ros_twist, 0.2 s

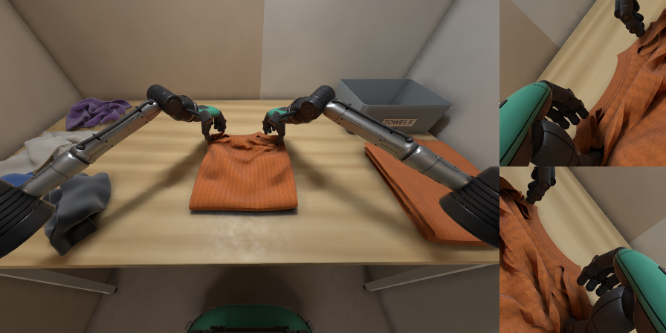R 661 -80 39, 12 7 -99, 86 48 14, 44, tips 15 17 124, 21 76 125, 4 77 125, -13 76 122, -28 79 109. L 670 119 40, 13 -7 -99, -84 52 -14, 45, tips 15 -17 124, 21 -76 125, 4 -77 125, -12 -77 122, -28 -79 109. Base. Head 0 34. Camera 187 0 402, 67 0 -74, 0 -100 0

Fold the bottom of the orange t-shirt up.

right_twist: {linear: {x: 0.013, y: 0.006, z: -0.008}, angular: {x: 0.00, y: 0.00, z: 0.00}}
right_gripper: {position: 0.044}
right_thumb: {thumb_x: 0.000, thumb_y: 0.000, thumb_z: 0.000}
right_index: {index_x: 0.000, index_y: 0.000, index_z: 0.000}
right_middle: {middle_x: 0.000, middle_y: 0.000, middle_z: 0.000}
right_ring: {ring_x: 0.000, ring_y: 0.000, ring_z: 0.000}
right_little: {little_x: 0.000, little_y: 0.000, little_z: 0.000}
left_twist: {linear: {x: 0.013, y: -0.007, z: -0.003}, angular: {x: 0.00, y: 0.00, z: 0.00}}
left_gripper: {position: 0.045}
left_thumb: {thumb_x: 0.000, thumb_y: 0.000, thumb_z: 0.000}
left_index: {index_x: 0.000, index_y: 0.000, index_z: 0.000}
left_middle: {middle_x: 0.000, middle_y: 0.000, middle_z: 0.000}
left_ring: {ring_x: 0.000, ring_y: 0.000, ring_z: 0.000}
left_little: {little_x: 0.000, little_y: 0.000, little_z: 0.000}
cmd_vel: {linear: {x: 0.000, y: 0.000}, angular: {z: 0.00}}
head: {pan: 0.00, tilt: 0.00}
